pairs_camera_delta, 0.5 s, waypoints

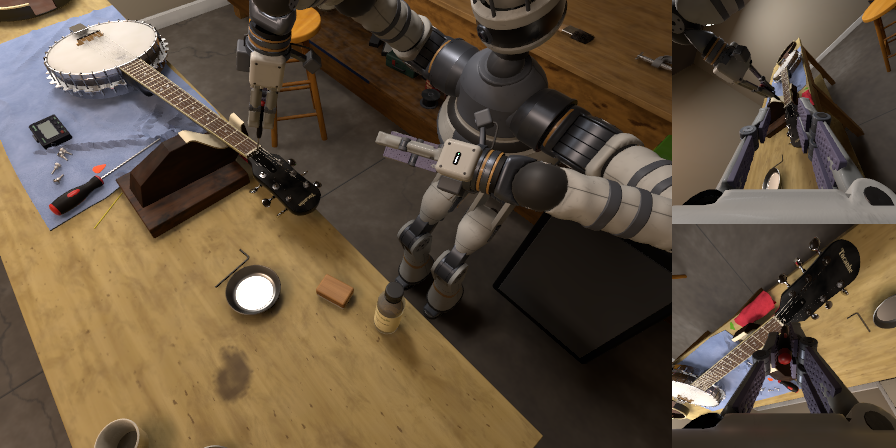R -136 -200 722, -23 52 82, 7 85 -51, 13. L 94 -133 653, -81 -35 46, 47 6 88, 35. Camera 670, 0 -58 -81

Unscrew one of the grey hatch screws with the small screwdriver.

R: position x=+0 y=+1 z=+0 rotation rx=-14.6 ry=+32.3 rz=+51.2 grip=-13 | L: position x=+0 y=+1 z=+1 rotation rx=-0.1 ry=+0.0 rz=-0.3
